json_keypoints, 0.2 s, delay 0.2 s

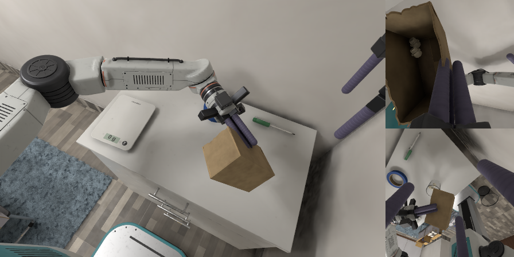R 598 -387 370, 0 0 -100, 0 -100 0, 116. L 534 -224 224, -56 -82 -9, 59 -47 65, 9. Camera 267 -204 682, 46 23 -86, 45 -89 0
{"right": {"points": [597.7, -387.5, 489.6, 597.6, -319.2, 369.7, 597.6, -455.2, 369.4]}, "left": {"points": [600.9, -125.1, 234.7, 542.3, -230.8, 233.9, 525.2, -217.3, 215.1]}}

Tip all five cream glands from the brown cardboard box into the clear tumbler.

{"right": {"points": [597.3, -387.3, 489.7, 597.3, -319.2, 369.8, 597.3, -455.2, 369.6]}, "left": {"points": [612.6, -115.5, 219.3, 552.4, -219.4, 229.4, 538.9, -210.8, 216.6]}}
